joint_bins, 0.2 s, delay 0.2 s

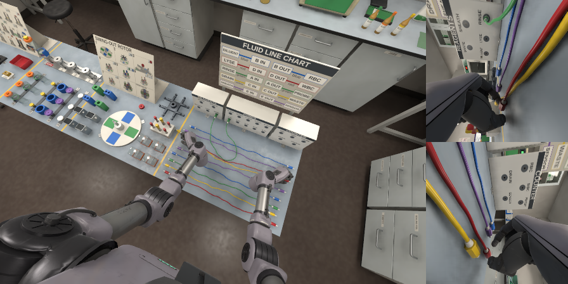R joints 10 -9 60 94 50 -137, 498 -287 28, 3 -78 -63, 97 -13 20, 10, tips 15 29 124, 22 64 125, 5 44 74, -11 40 66, -27 38 59. L joints 11 -4 57 98 54 -133, 476 343 15, -7 77 -63, -95 -25 -20, 9, tips 14 -30 124, 22 -64 126, 5 -44 74, -11 -40 66, -27 -37 60. Torso joints 778. Base. Camera 211 23 925, 33 15 -93, 42 -91 0

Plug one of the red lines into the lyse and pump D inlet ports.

131 128 121 125 128 134 25 128 128 128 128 128 128 128 128 128 128 128 128 128 128 128 130 124 124 124 130 130 24 128 128 128 128 128 128 128 128 128 128 128 128 128 128 128 128 128 128 128
